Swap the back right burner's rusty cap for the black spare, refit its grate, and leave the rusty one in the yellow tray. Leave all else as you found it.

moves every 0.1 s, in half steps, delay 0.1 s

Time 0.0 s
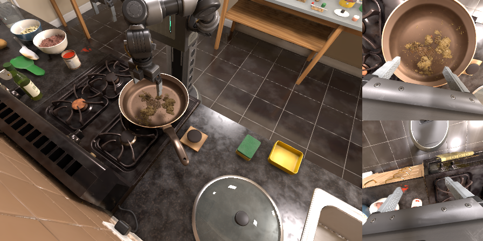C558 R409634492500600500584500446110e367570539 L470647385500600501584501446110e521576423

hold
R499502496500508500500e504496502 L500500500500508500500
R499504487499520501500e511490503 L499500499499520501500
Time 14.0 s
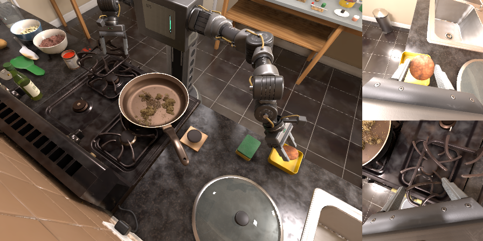C558 R424656449500589454400501502095e372582511 L610663320560567456441500420061e579615410

L516500494499496499500
hold
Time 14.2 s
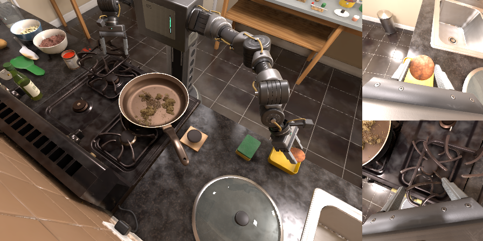C558 R424656449500589454400501501095e372582511 L615664318562566458444500417061e577618408

L497498500
hold
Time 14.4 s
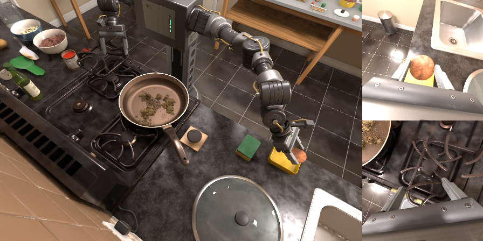C558 R424656449500589454400501501095e372582511 L615664318563566458444501417061e577618408

hold
L500498500
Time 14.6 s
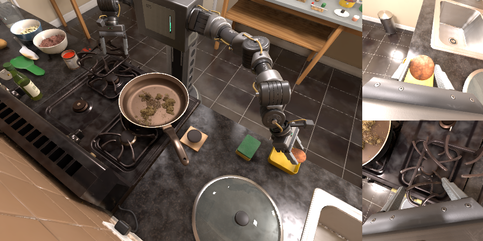C558 R424656449500589454400501501095e372582511 L615664318563565458444500417061e577618408

hold
hold
L497508508499500501500
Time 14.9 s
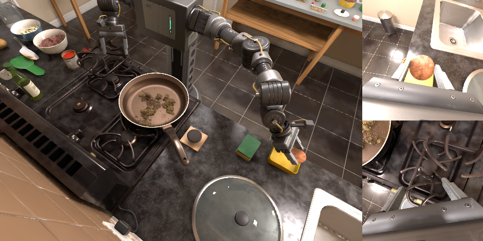C558 R423656449500589454400501501095e372582511 L615664318563565458444500417061e576618408

L494522517
L494538517
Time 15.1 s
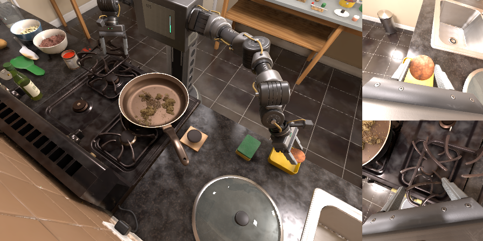C558 R423656449500589454400501501095e372582511 L614666319563565457444500417061e579619409

L495548513
L498552507
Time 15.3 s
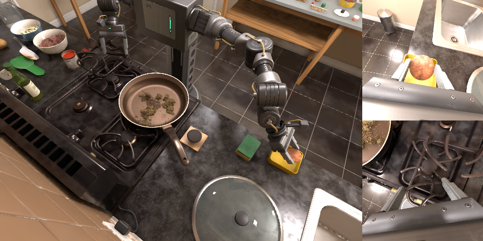C558 R424656449500589454400501502095e372582511 L614671321563565457444499417061e581621409

L498548504
L499532501
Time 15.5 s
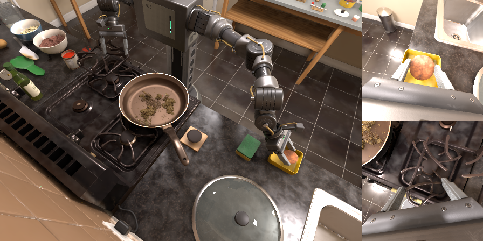C558 R423656449500589454400501502095e372582511 L614675321563565458444500417061e582622409

L501516501
hold
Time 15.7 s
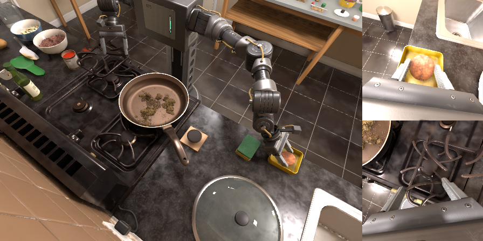C558 R424656449500589454400501501095e372582511 L614678321562566458444500417061e582624409

L500500503500500500510
L499498501500500500506
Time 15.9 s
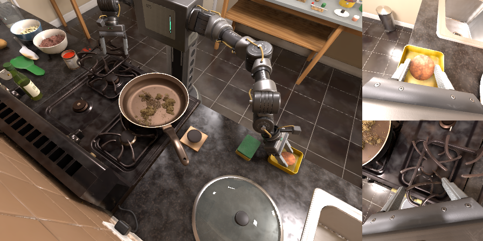C558 R424656449500589454400501501095e372582511 L614679321562566458444500417061e583625409

hold
hold
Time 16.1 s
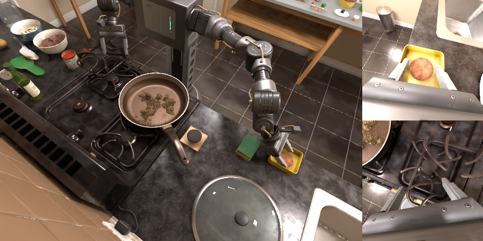C558 R423656449500589454400501501095e372582511 L614679321562566458444500417069e582625409

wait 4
L500490503
L498480504
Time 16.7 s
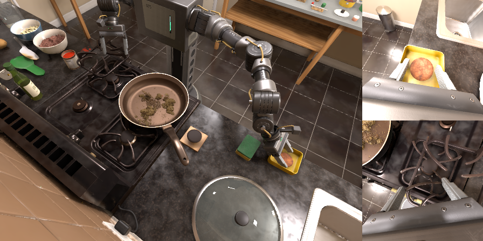C558 R423656449500589454400501501095e372582511 L614679321562566458444500417067e582624409

L494462505500502500500
L484448506501506501500
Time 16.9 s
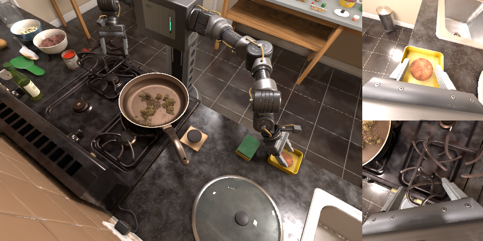C558 R424656449500589454400501501095e372582511 L613677321562566458444500417067e583624409

L461446511501516501500
L439452516503530503503
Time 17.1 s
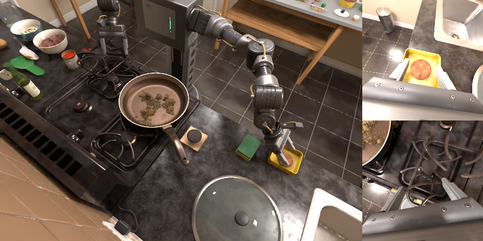C558 R424656449500589454400501501095e372582511 L611671322561566456442500419067e585620411

L416466521504546504500
L397478525507556507506
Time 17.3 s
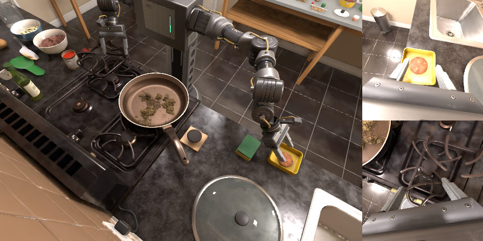C558 R423656449500589454400501501095e372582511 L606667323557567452435500424067e587619413

L386486527508562506500
L380490527510566505500
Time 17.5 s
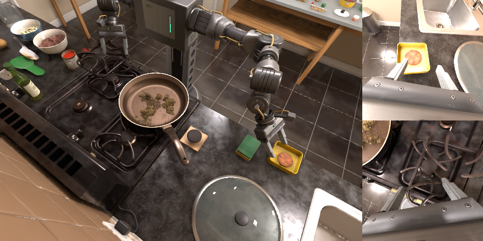C558 R424656449500589454400501501095e372582511 L593664326541569441419500442073e595620419

L379494528510566505500e528504521
L377498532513566505504
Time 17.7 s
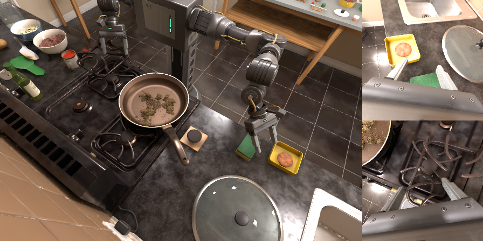C558 R424656449500589454400501501095e372582511 L584663328531571437410500457073e597621420

L376500534511568503500
L377502535513568502500
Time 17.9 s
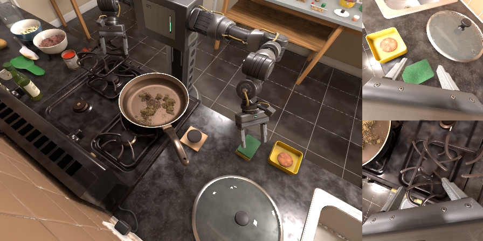C558 R423656449500589454400501501095e372582511 L568663331511574434401500484077e599621422

L378502537511566500500
L376500536511568500504
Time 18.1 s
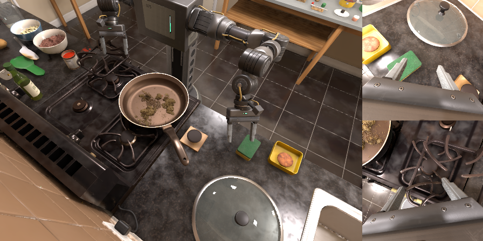C558 R424656449500589454400501501095e372582511 L556663335496577436400500507077e599621421

L380504538511568498500e481484488
L381504539510566496500e471478483
